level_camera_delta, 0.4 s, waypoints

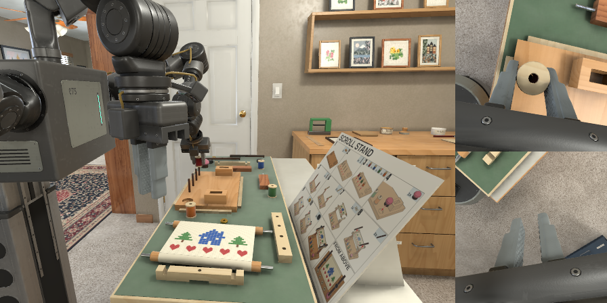R -110 135 336, -1 100 0, 82 0 -57, 18. L -126 297 1024, 5 85 52, 100 0 -9, 31. Base. Camera 399, 0 24 97, 100 1 0

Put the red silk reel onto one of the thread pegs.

R500500500 L500533500500500500490 B500500500
